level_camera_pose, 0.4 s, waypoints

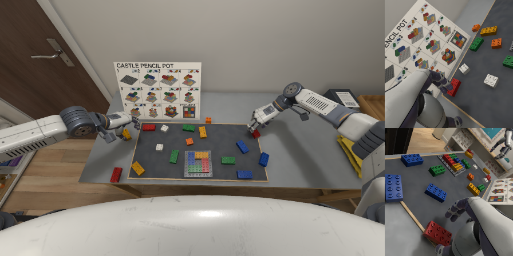R 330 636 399, -1 100 -1, -95 -1 -31, 54, tips 15 12 124, 23 82 125, 6 81 125, -10 40 66, -21 39 60. L -268 556 326, 0 100 0, -55 0 -83, 54, tips 15 -12 125, 24 -81 126, 7 -82 125, -10 -40 66, -21 -39 59. Base. Head -1 58. Camera 697, 0 85 53, 100 0 0
R583659350499600499405499469054t500500500i500500500m500500500r500500500l500500500 L433639332500600500445500417054t500500500i500500500m500500500r500500500l500500500 B500500500 E500500

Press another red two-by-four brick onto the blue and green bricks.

R583661350500600500405501469047t500505500i500495500m500495500 Lm500500501
